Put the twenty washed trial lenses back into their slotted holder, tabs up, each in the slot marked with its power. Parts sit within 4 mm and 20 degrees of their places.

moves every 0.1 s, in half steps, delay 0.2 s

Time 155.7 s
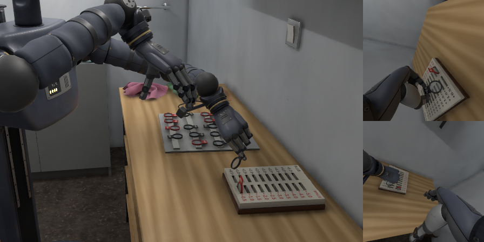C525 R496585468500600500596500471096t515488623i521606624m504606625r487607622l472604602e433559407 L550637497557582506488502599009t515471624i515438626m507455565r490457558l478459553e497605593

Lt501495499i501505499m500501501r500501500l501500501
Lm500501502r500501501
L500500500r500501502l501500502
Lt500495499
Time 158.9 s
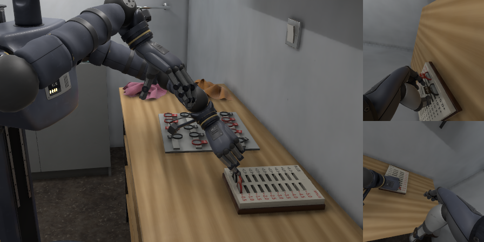C525 R496585468500600500596500471096t515488623i521606624m504606625r487607622l472604602e433559407 L544645495559581505488502599017t515476624i515430625m506457574r490460566l479461560e494611593

L501484504500500503500
L503466514499500507500
L510452541499500513500e508462537
L516450569499500518500
L518462589497500520500
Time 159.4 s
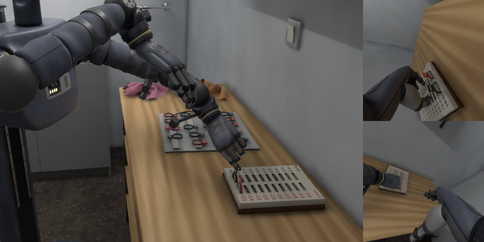C525 R496585468500600500596500471096t515488623i521606624m504606625r487607622l472604602e433559407 L545638501553584505488502599017t515476624i515430625m506457574r490460566l479461560e496606597

L520480599497500520500
L521492600497502517500
L523500599497500517500
L521506600499500516500
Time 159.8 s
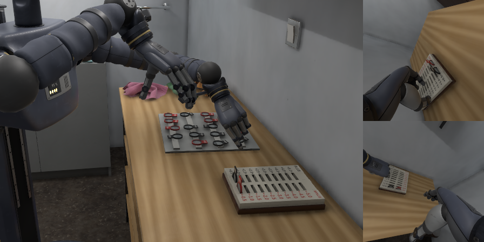C525 R496585468500600500596500471096t515488623i521606624m504606625r487607622l472604602e433559407 L548634519543590503489502599017t515476624i515430625m506457574r490460566l479461560e493601612

L521508600499500516500
L520514599499500516500
L521516598499500516500
L521518598499500516500e479490535
